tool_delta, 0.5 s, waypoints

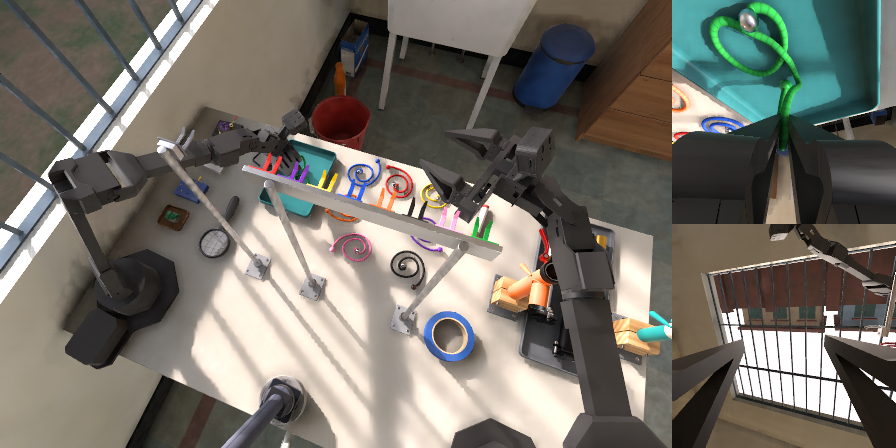R 139 477 326, -76 6 64, -64 -1 -76, 66. L -140 840 552, 44 85 29, -56 0 83, 3. Camera 910, -4 92 39, 100 5 0

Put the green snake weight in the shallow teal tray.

R500500500500500500499 L514506536493508496498
